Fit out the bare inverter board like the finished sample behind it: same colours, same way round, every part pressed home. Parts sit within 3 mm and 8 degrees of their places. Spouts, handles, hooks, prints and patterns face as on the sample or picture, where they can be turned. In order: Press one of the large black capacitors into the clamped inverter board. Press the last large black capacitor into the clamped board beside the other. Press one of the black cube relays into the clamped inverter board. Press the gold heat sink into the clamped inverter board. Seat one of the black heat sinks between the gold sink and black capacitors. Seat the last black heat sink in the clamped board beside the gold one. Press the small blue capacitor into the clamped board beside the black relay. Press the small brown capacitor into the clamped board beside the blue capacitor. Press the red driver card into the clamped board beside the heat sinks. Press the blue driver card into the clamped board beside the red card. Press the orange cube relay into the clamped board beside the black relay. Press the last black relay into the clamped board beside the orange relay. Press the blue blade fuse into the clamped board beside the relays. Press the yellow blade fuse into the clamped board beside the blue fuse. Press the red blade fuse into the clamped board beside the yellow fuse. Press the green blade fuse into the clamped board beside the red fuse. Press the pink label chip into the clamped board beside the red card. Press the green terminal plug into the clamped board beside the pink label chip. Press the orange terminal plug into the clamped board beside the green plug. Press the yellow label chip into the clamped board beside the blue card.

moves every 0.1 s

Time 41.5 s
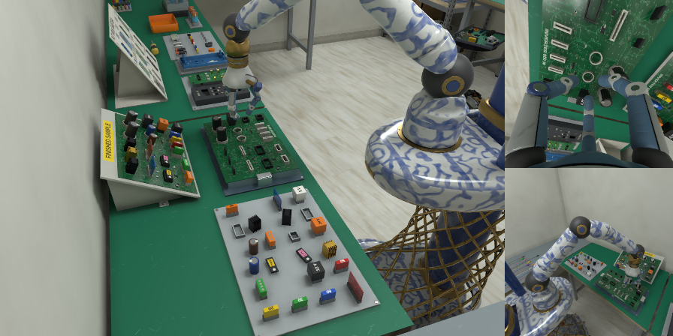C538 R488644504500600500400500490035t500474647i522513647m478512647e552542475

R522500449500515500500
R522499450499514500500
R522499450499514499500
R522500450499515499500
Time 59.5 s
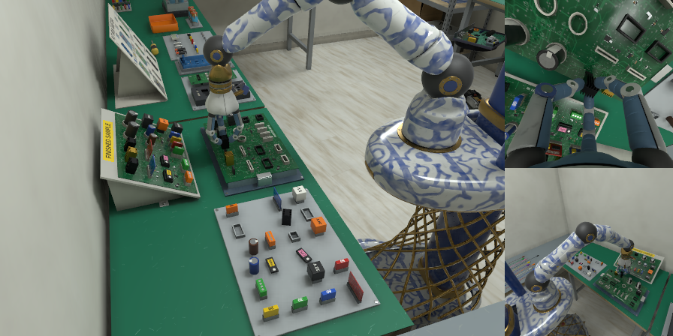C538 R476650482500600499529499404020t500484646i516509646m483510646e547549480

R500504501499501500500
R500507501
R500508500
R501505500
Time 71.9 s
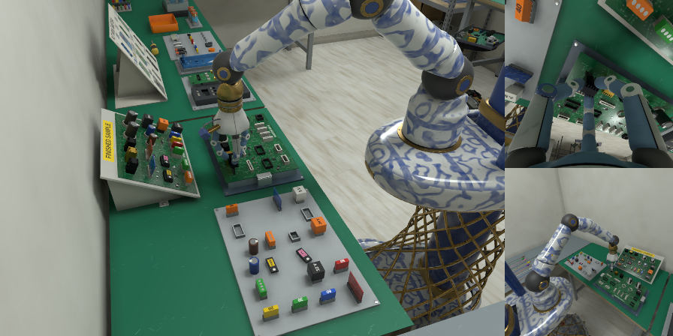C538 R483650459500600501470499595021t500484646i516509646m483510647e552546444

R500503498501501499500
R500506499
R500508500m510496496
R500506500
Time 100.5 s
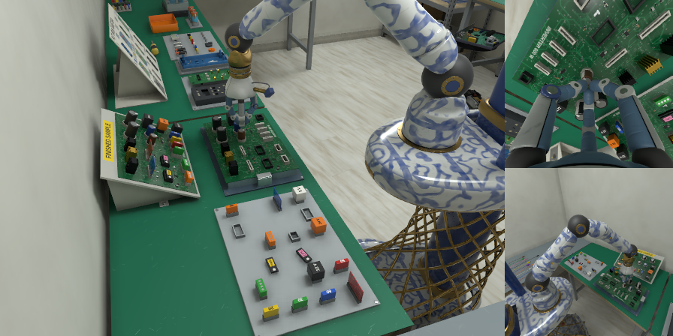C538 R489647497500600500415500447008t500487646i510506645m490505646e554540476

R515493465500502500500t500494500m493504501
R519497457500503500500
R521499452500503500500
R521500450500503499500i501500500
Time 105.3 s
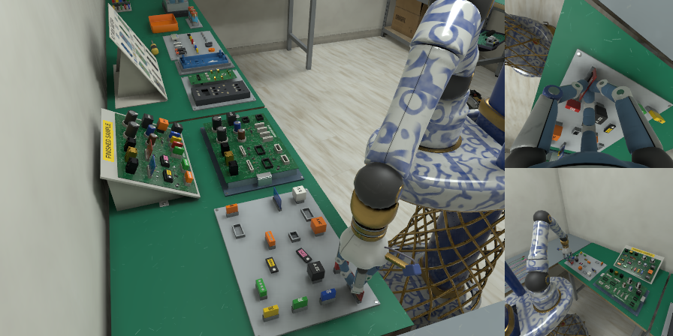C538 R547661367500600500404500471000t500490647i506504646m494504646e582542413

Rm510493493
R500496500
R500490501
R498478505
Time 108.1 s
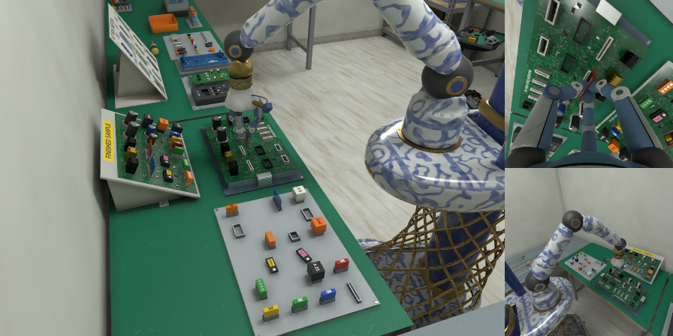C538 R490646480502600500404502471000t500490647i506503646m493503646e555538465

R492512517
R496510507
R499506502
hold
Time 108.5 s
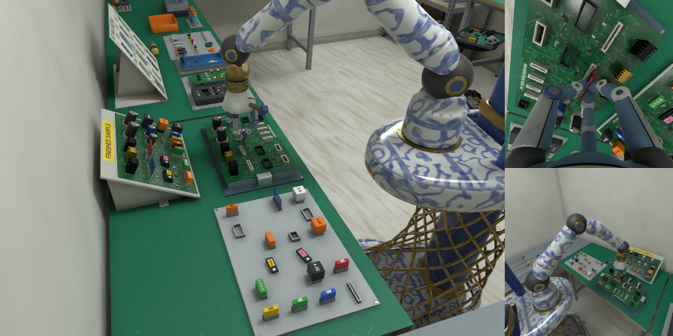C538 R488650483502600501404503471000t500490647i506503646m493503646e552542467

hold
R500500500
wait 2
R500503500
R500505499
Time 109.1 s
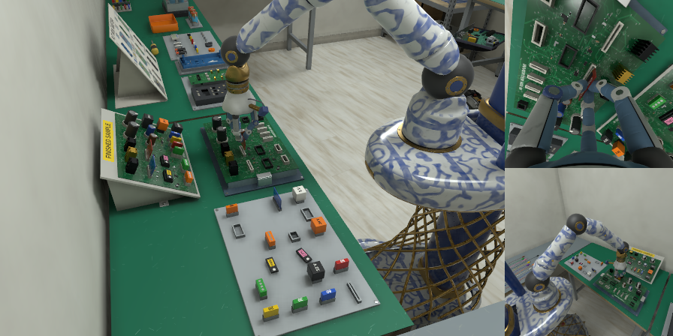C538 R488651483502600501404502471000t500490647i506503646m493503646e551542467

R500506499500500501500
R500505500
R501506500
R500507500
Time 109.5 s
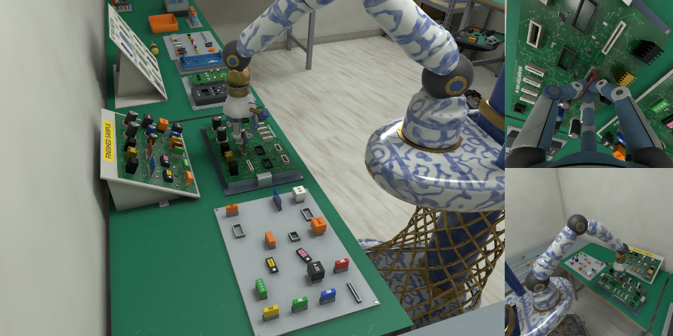C538 R488654483502600501404502471000t500490647i506503646m493503646e551543467

hold
R500501500
hold
Rt500510495i491492493m509492494
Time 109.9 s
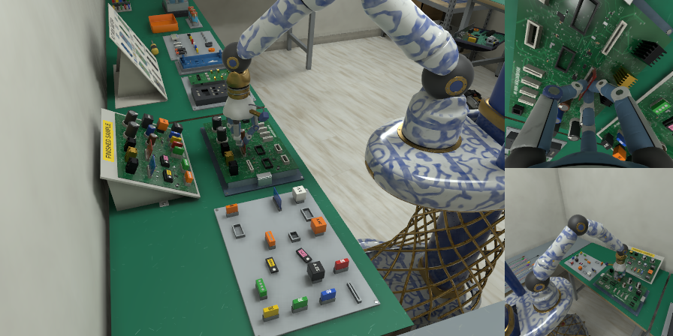C538 R488654483501600501404502471000t500490647i506503646m493503646e550543467

Rt500508496i494494495m506494496
R500500500t500503499i498498499m502498499
R500501500t500499500i501500500m499500500
Rt500499500i501501500m499501500
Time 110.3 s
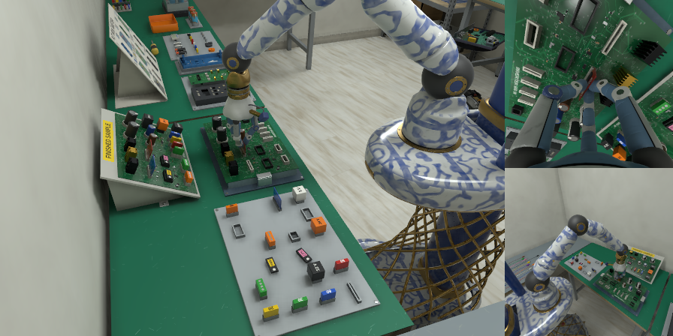C538 R488655483501600501404502471003t500489647i507504647m493504647e550543467

Rt500498500i502501500m498501500
Rt500498500i502501500m498501500
Rt500494500i507503500m494503500
R500494500i507503500m494503500
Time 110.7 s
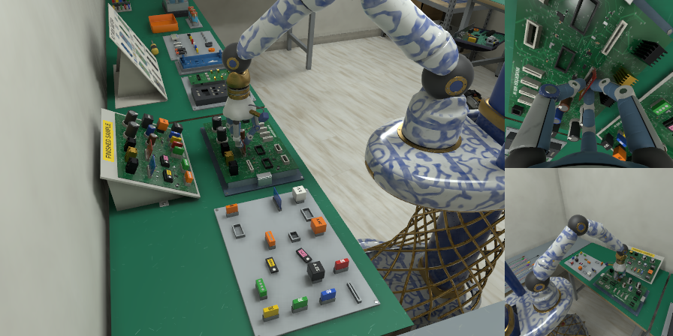C538 R488655483501600501404502471011t500484647i511506647m489506647e550543467

R501488500499500501500t500500499i503501500m498501500
R502486501t500502499i501501500m499501500
R503488501t500504500i497499500m503498500
R502495501t500505500i496498500m505497500
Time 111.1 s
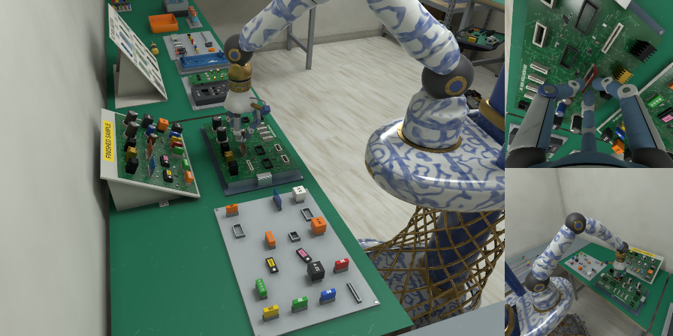C538 R489649483500600500404500471012t500486647i512507647m488507647e553540468

R501502500t500505500i496497500
R500508500500500500500t500505500i496497500m505497500
R500509500t500505500i495497500m505497500
R501510500t500505500i495498500m504498500
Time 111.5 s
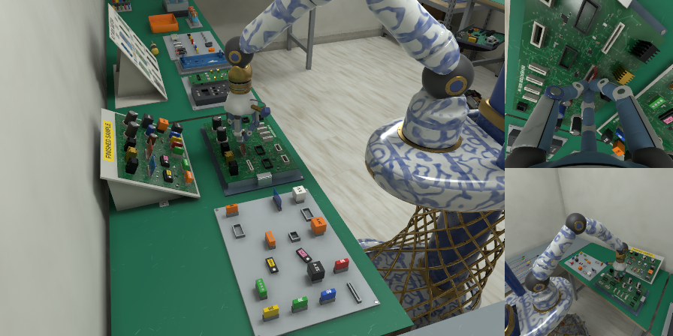C538 R489651483500600500404500471000t500491647i508504647m494503647e552541468

R501512500t500502499i498500499m502499499
R501513500t500505497i494498497m506497497
R502513500i494498497
hold
Rt500505498
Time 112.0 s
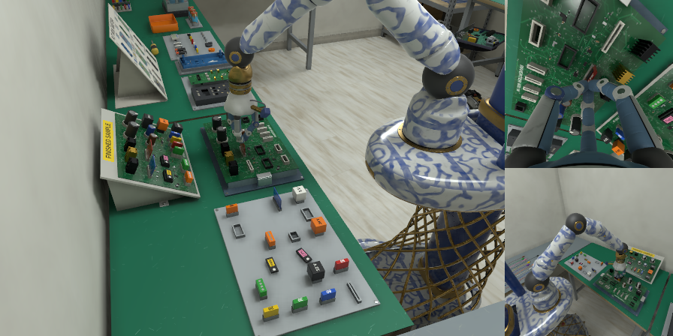C538 R488651483499600500404499471000t500492647i507503646m494502646e552541468

hold
R502508500
R502502499t500504498m505498499
R503490497t500500498i498500499m501500499
R504478494t500493499i504503500m494504500
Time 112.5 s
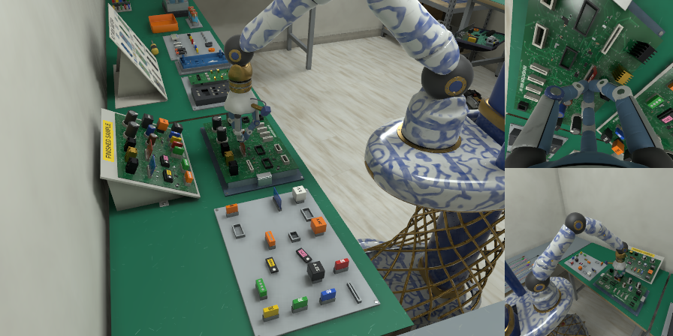C538 R489649482500600500404500471000t500491646i507504646m493503646e553540467

R507476485t500489500i509506500m490507500
R511485475
R515494463500500500500
R519498454m497501500
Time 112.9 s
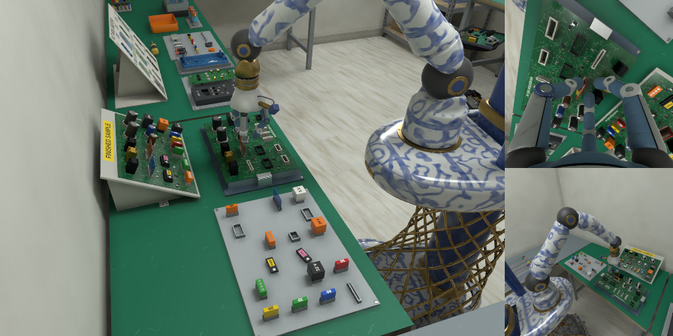C538 R495643470500600500404500471021t500481647i516509646m484510647e560534463

R521499449
R522500449
R522503449
R522507450
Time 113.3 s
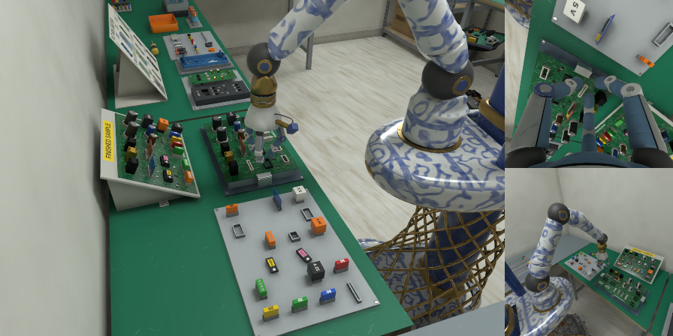C538 R504644449500600500404500471022t500481647i516509646m484510646e566530454

R519513454
R516518462
R512519473
R507517484
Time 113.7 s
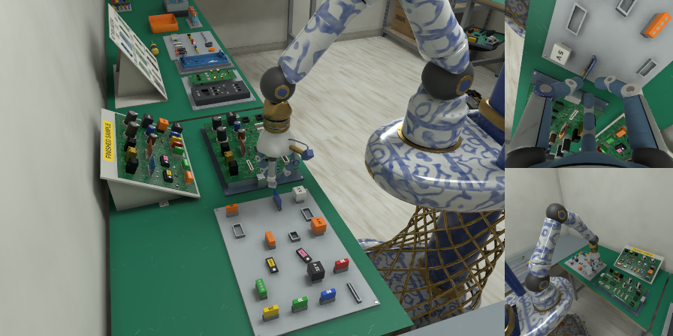C538 R511651434500600501404500471022t500481647i516509646m483510646e567531447

R503512493
R501507498
hold
hold
hold
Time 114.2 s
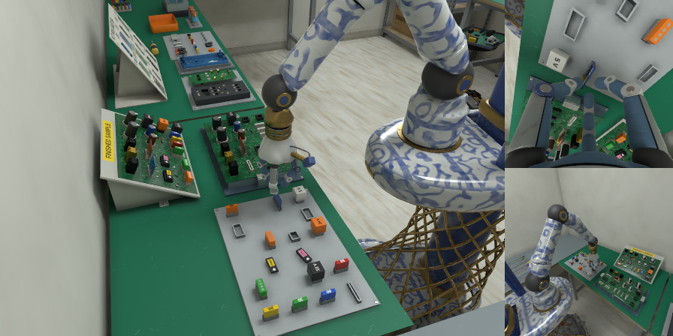C538 R511654433500600500404500471022t500481647i516509646m483510646e566533446

R500504500
R501509500
R501514500
R500516500t500503500i498499500m502499500
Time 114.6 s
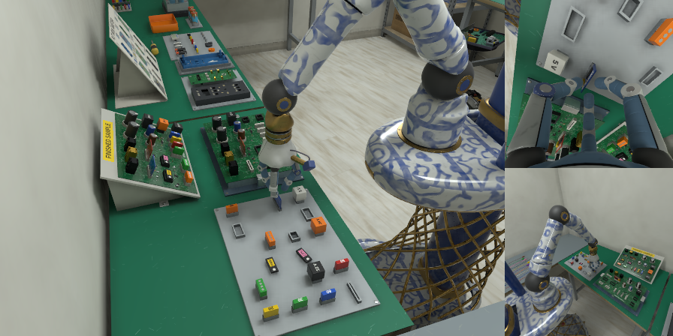C538 R511657433500600500404500471022t500481647i516509646m483510646e564534445

R500513500t500505500i496498500m504498500
R500509499t500505500
Rt500505500i496498500m504497500
R500501500t500505500i496497500m504497500
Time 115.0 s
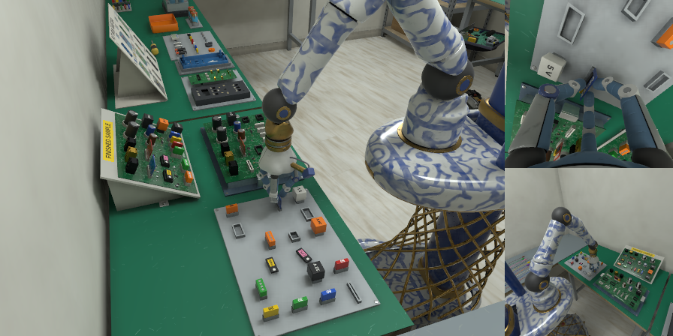C538 R511662433500600500404500471013t500486647i513508646m487508647e561536444

Rt500505500i496497500m504497500
Rt500505500i496497500m505498500
Rt500501500i496497500m505497500
Ri495497499m500500499
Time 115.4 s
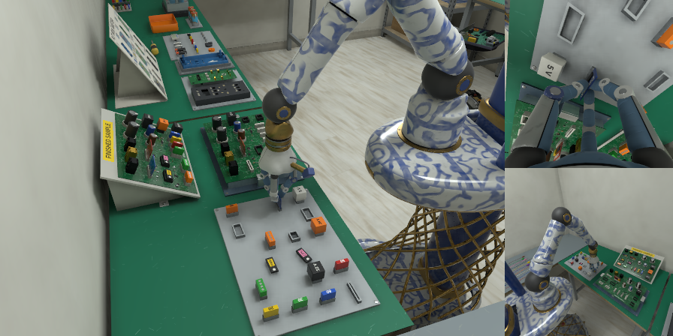C538 R511661433500600500404500471005t500490648i509505647m491506647e561536444

Ri494497499m499500499
Rt500506497i496497497m505497497
Rt500510496i493495495m510494496
Rt500512494i491493492m513492493
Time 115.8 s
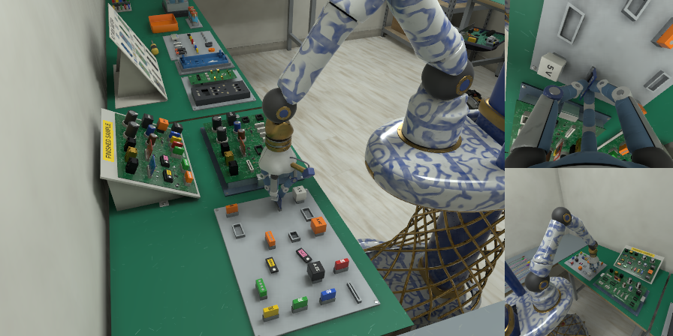C538 R511662433500600500404500471002t500491647i507505647m493505646e561536444

R500499500i490493493m511493494
R500496500t500510495
R500490501i491492494m509493494
R498477505
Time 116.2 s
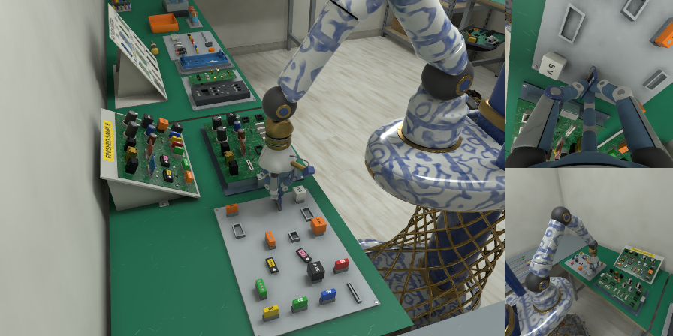C538 R511660433500600500404500471000t500491647i506505646m494505646e563535445

R494467510
R488467522
R482474533500500499500
R477485542e493502514
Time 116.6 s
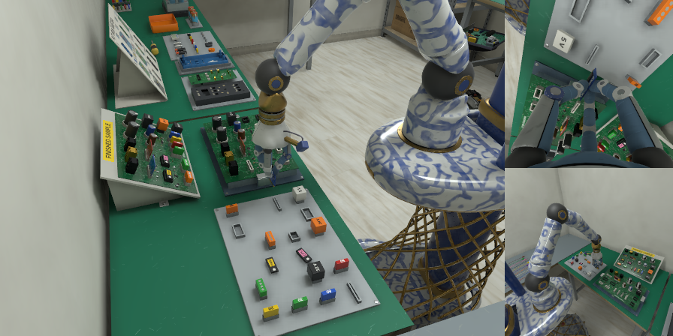C538 R506647442500600500404500471000t500491647i507504646m494505646e566531451

R475495546501500499500
R476500545501500499500
R479503540
R485507529500500499500
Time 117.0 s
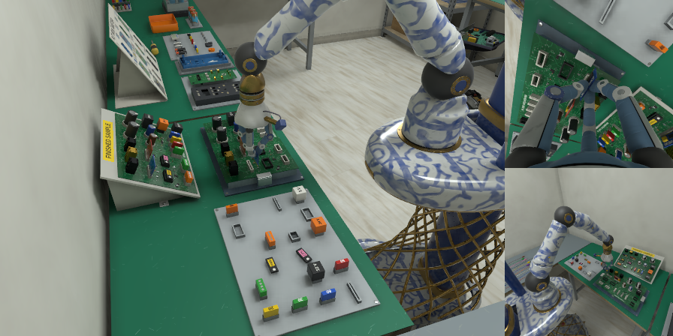C538 R496646460502600500404502471000t500491647i507504646m494505646e560535457

R490511518i492492494m509492494
R495510509
R499507503
hold
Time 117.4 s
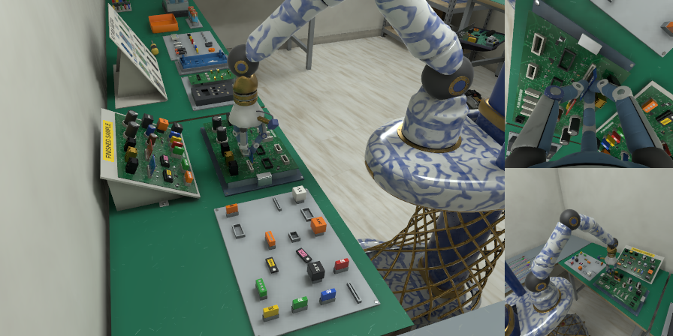C538 R494650465503600500404503471000t500491647i507504646m494505646e556538459

hold
hold
R500503500
R500505500500500501500
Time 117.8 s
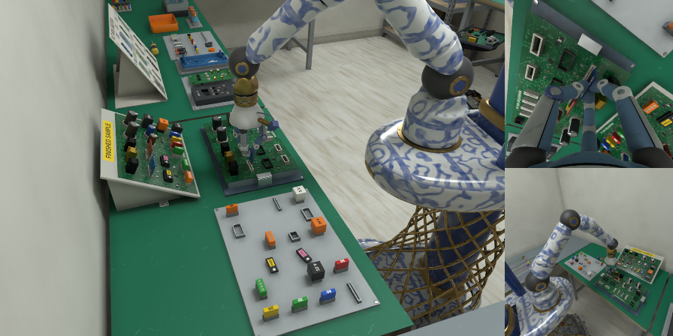C538 R494651465502600500404502471000t500491647i507504646m494505646e556538459

R500506500
R500505500
R500506500
R500507500
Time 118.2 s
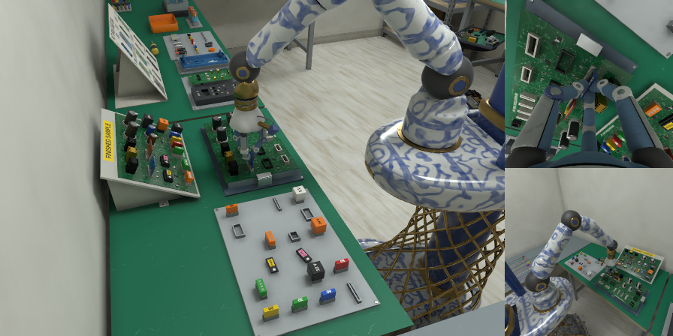C538 R494654465502600500404502471000t500491647i507504646m494505646e555539459

hold
R500502500
Rt501510495i493491495
hold
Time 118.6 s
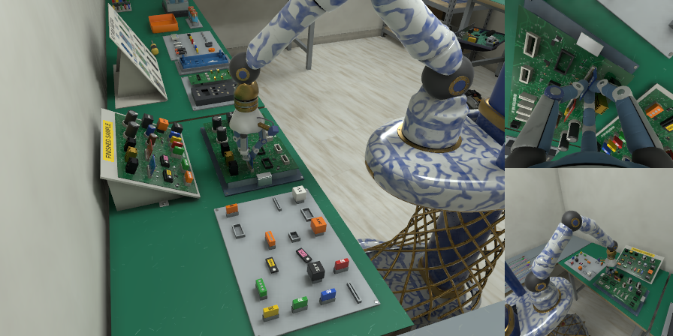C538 R493654465502600500404502471000t500491647i507504646m494504646e554539459

Rt501508496i495493496m507494495
R501502499t500503499i498498499m502498499
R501503499t500499500i501500500m499500500
Rt500499500i501501500m499501500
R500502499t500498500i502501500m499501500
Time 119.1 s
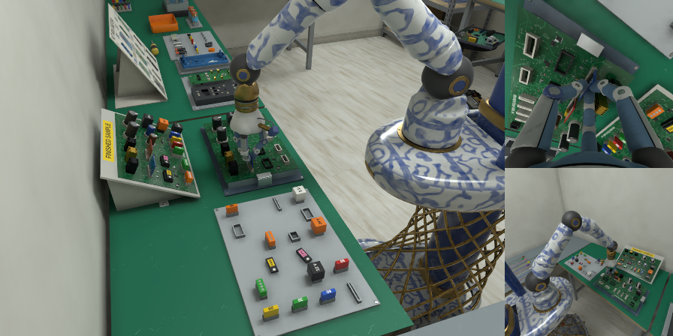C538 R494655465502600500404502471003t500489647i507505646m492505647e554540459

Rt500498500i503501500m498501500
R500499500t500494500i506503500m495503500
R500494500500501501500t500493499i507503500m494503500
R500488500t500498499i502501500m498500500
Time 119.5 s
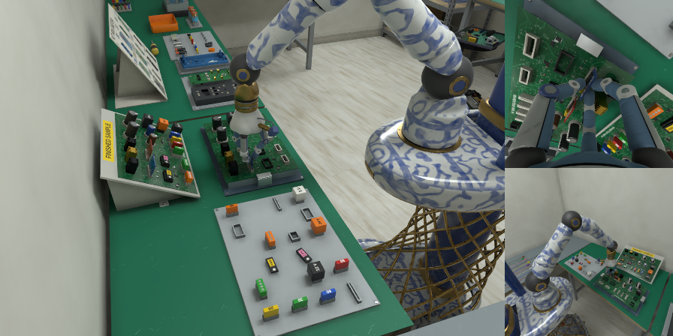C538 R494654465501600500404501471013t500484647i512507646m489508646e555539459

R502486500500500501500i501500500m499500500
R503488500t500503500i499499500m502498500
R502495501t500505500i497498500m504497500
R501502501
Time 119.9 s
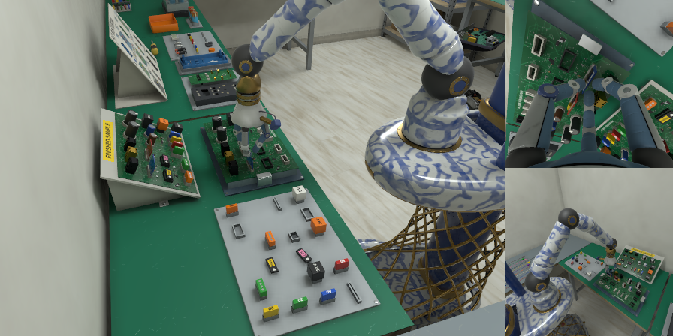C538 R494650465500600500404500471011t500486647i512507646m489506647e557537459

R500508500t500505500i496498500m504497500
R500509500t500505500i496498500m505498500
R500509500t500505500i496498500m504498500
R500512500t500505500i498499501m503499501
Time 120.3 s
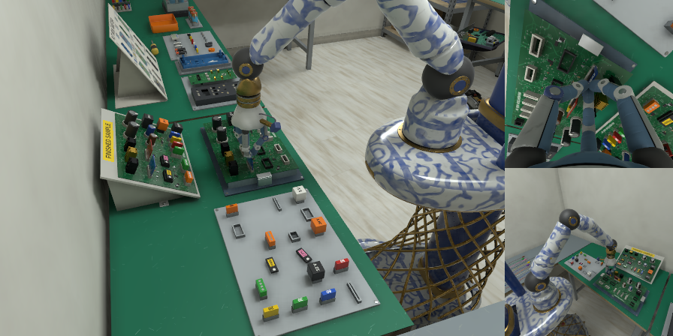C538 R494652465500600500404500471000t500491647i508504646m494502646e556537459

R501512500500500500500i497499501
R501512500t500505499
Ri496499501
Rt500506497i497500499m503500499
Rt500508496i496499498m505499498
R501508500i496499498m505500498
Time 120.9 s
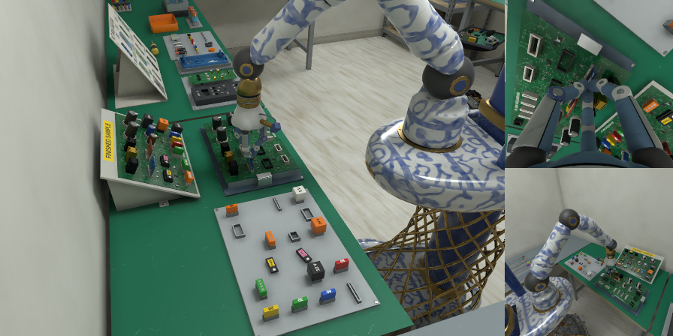C538 R494652465499600500404499471000t500492648i507503646m494501646e556537459

R502501500t500506497
R503489498t500499498i501502500m498503500
R504477494t500486500i511507501m487509501
R510477486t500479499i518510500m480512500
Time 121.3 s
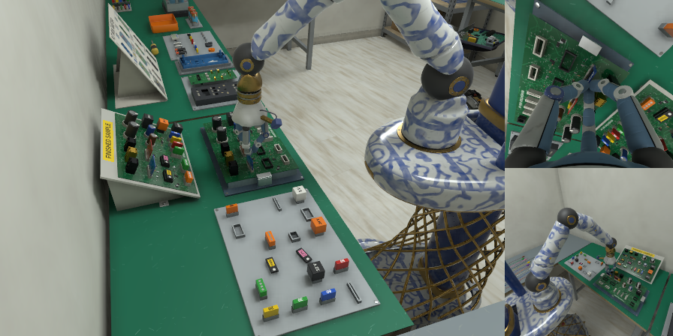C538 R495647464500600500404500471006t500489647i509506646m491505646e559535459

R517486476t500480499i517509500
R524494465t500489499
R529498457i505503500
R532499454m499500500
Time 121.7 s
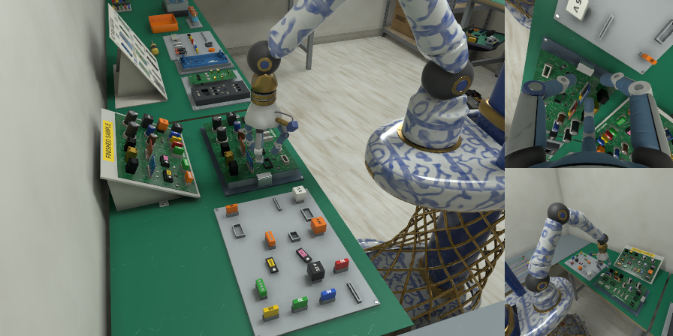C538 R505643451499600500404500471044t500470646i526514646m474515647e568529454

R533500453
R533500453
R532501453
R533505453
